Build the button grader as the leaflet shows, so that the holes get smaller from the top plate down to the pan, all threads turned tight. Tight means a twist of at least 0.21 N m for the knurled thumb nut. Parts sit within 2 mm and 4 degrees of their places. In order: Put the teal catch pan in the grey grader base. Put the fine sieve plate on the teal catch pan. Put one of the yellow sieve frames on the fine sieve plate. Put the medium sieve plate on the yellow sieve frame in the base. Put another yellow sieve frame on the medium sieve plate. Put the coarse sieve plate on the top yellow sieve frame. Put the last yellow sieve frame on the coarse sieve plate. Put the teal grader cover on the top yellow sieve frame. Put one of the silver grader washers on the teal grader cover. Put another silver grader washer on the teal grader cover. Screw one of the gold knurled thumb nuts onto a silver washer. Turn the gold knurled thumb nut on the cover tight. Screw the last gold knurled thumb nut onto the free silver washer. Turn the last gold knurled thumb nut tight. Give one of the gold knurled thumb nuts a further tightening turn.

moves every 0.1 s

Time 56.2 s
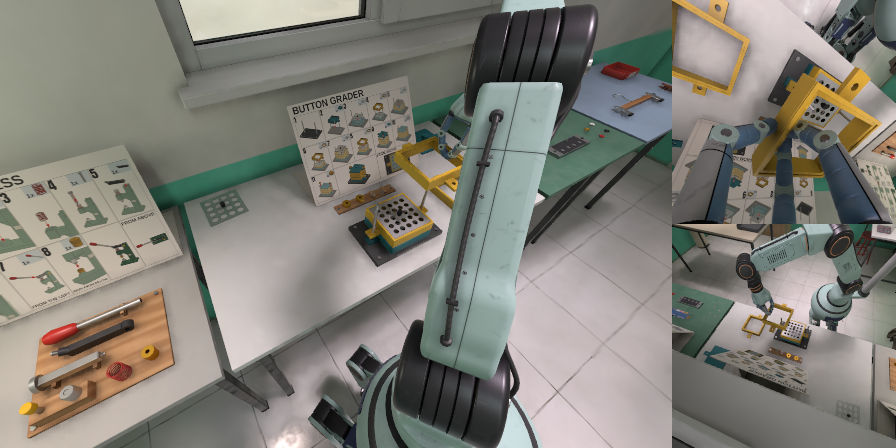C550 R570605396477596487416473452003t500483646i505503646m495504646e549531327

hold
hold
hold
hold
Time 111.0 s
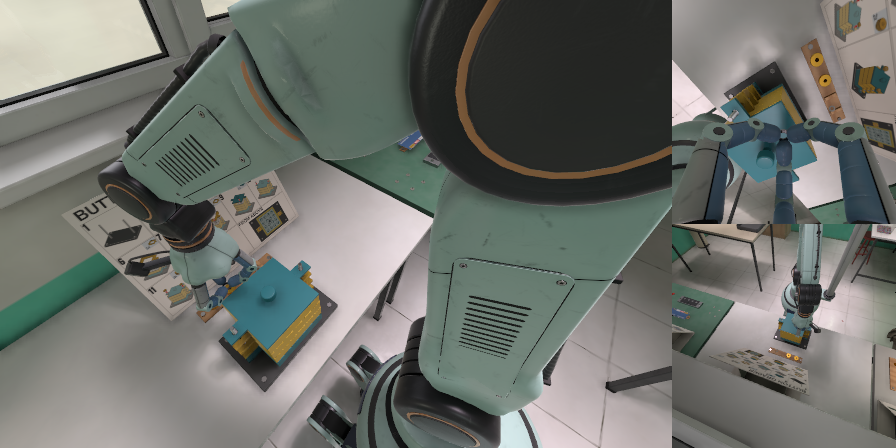C550 R450612302500600501514499599009t500487633i511506632m490506633e522509277

R510498461
R508507469499500500500
R504512482
R501513492
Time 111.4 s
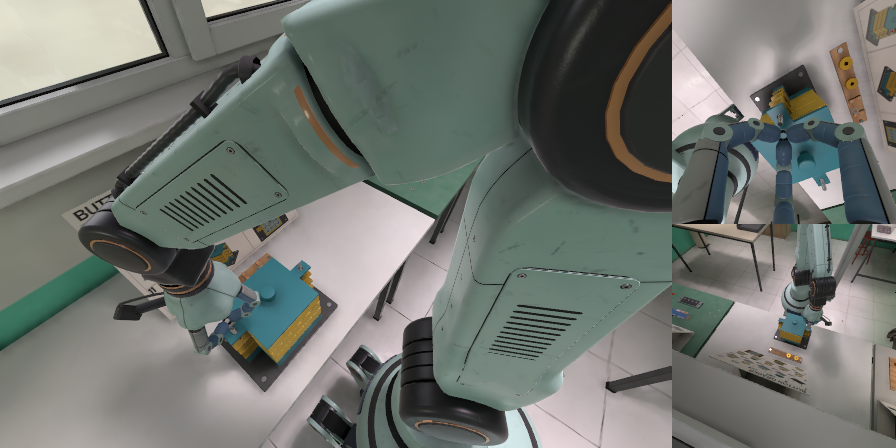C550 R453614288500600501514499599009t500487633i511506632m490506633e528508276

R500509497
hold
hold
hold
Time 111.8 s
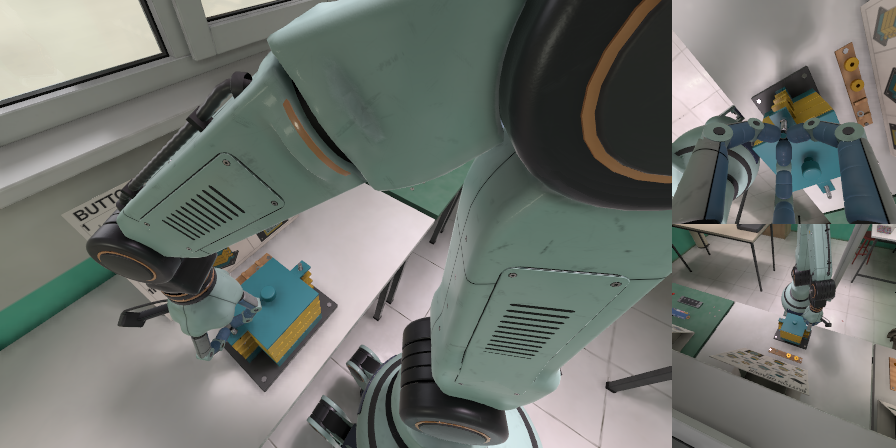C550 R453616288500600501514499599009t500487633i511506632m490506633e526508276

R501502501
R502504501
R501505501
R500505500
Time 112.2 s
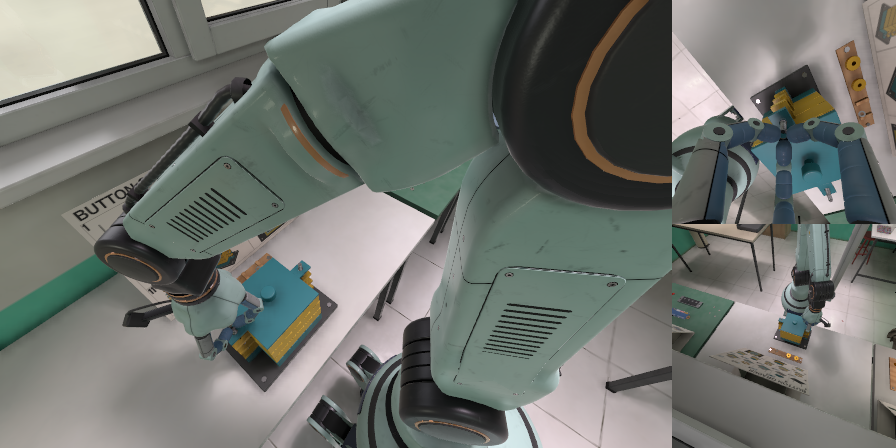C550 R454618288500600500514500599009t500487633i511506632m490506633e526508276

R500505500
R500504500
R500503500
R500503500
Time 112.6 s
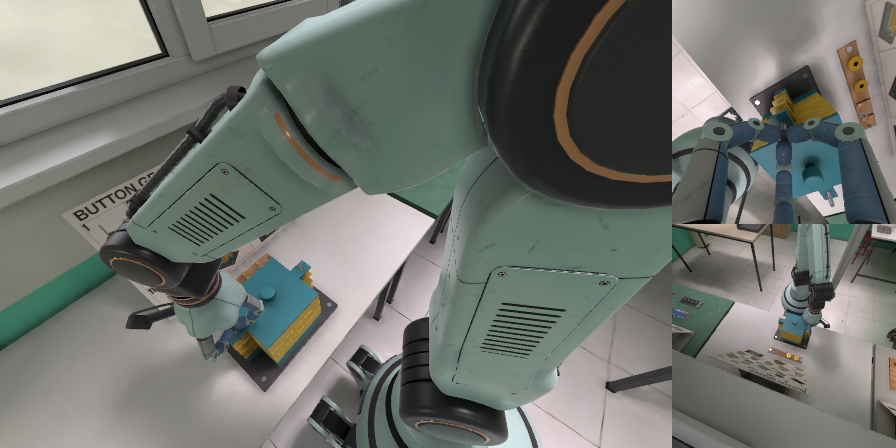C550 R454620288500600500514500599009t500487633i511506632m490506633e525509277

hold
hold
hold
R500504500
R500507500
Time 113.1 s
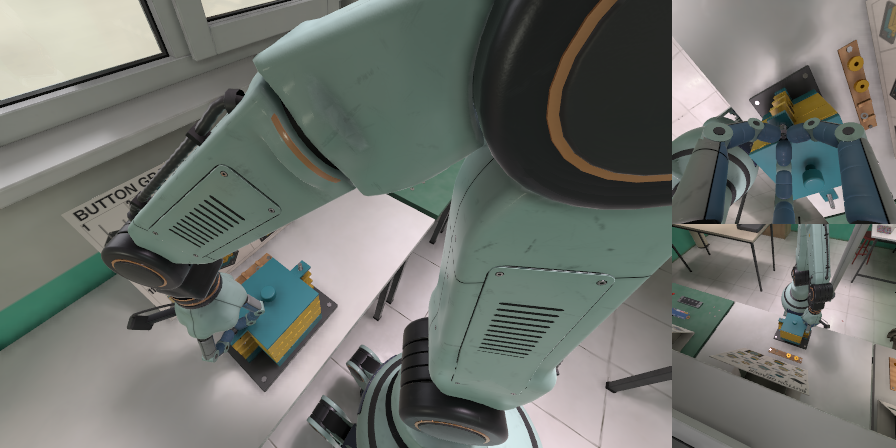C550 R454621288500600500514500599009t500487633i511506632m490506633e524509277

R500508500
R501507499t500503498i497499498m503498498
Rt500501499i499500499m501499499
Rt500499500i501501500m499500500
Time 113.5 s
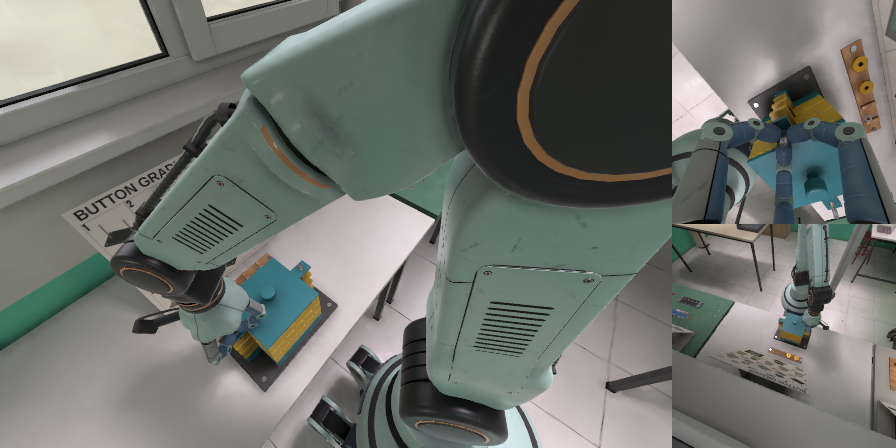C550 R454623288500600500514500599009t500487633i511506632m490506633e523509277

Rt500496500i503502500m497501500
Rt500494500i505503500m495503500
Rt500492500i506503500m492505500
Rt500495500i505503501m494504500
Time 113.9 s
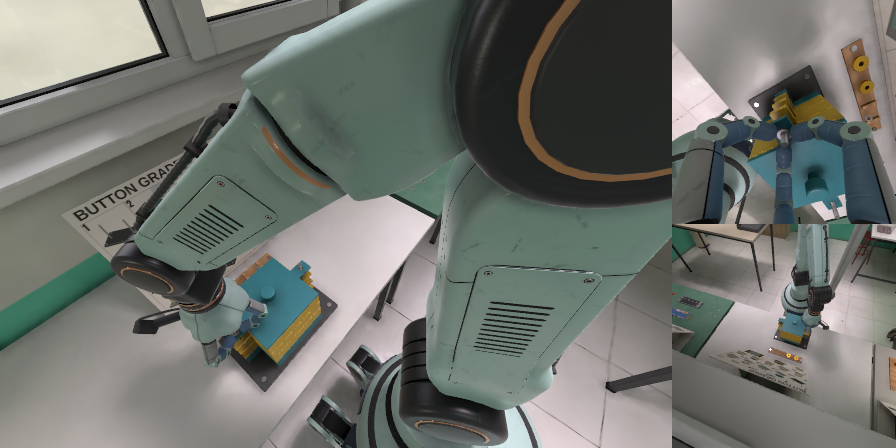C550 R454623288500600500514500599019t500481633i515509632m485508633e523509277

hold
hold
hold
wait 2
R500491500
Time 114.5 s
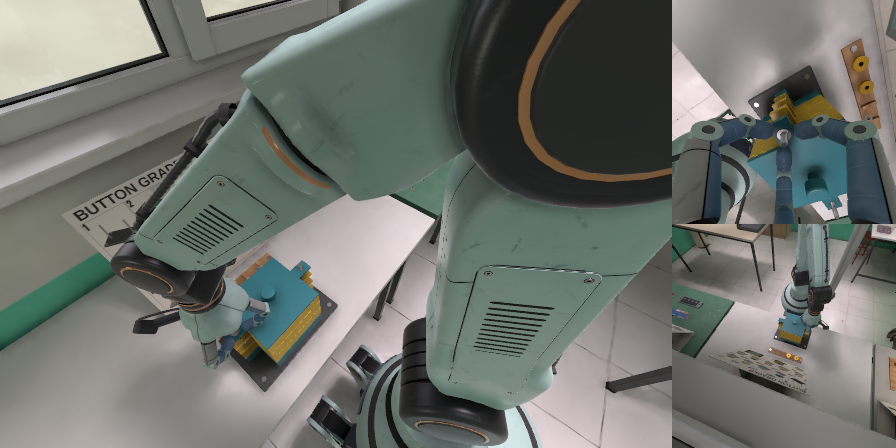C550 R454623288500600500514500599026t500479633i518510633m482511633e523509277

R500480500
R500473500
R500471500
R500481500
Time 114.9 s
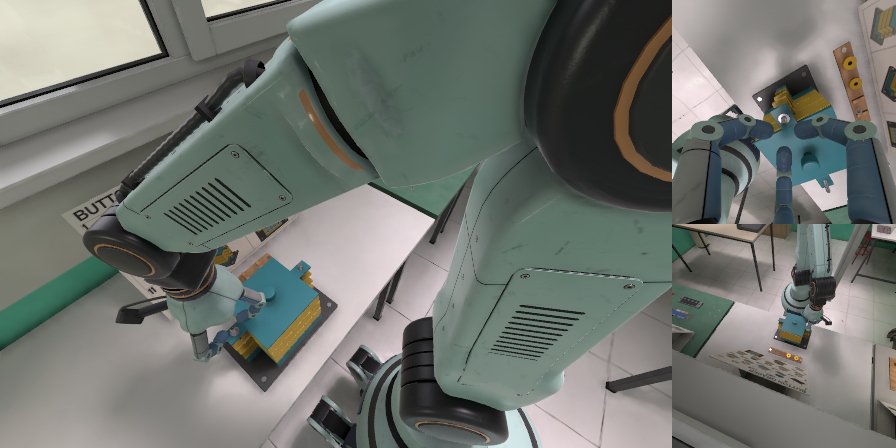C550 R454612288499600501514499599026t500479633i518510633m482511633e529508276

R500494500
hold
hold
B500499500
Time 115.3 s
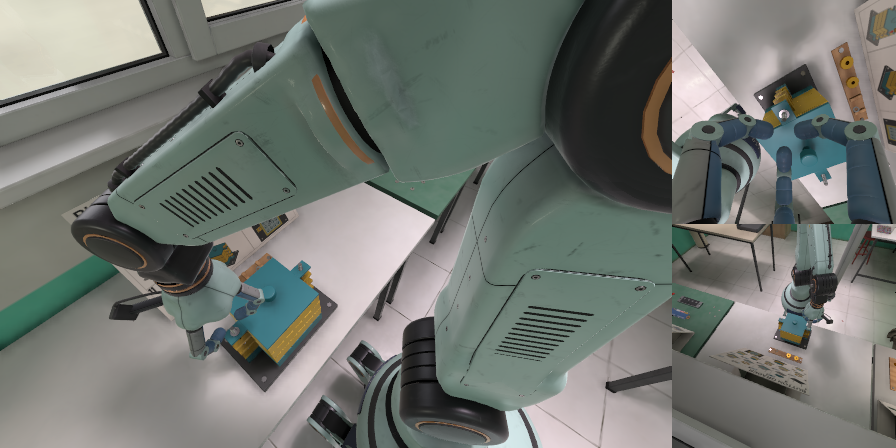C550 R454611288500600501514500599026t500479633i518510633m482511633e530508276

B500494500
B500487500
B499479500
B499474500
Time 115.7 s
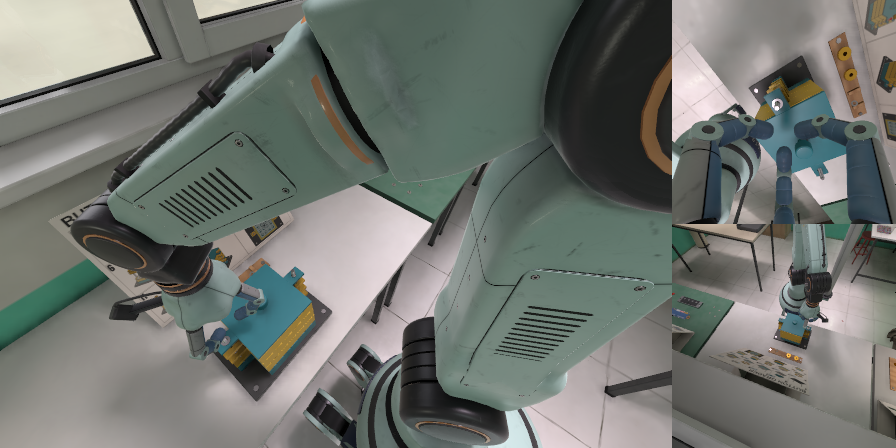C550 R454611288500600501514499599026t500479633i518510633m482511633e529508275

B499471500
B500468500
B500467500
R500500501 B499468500
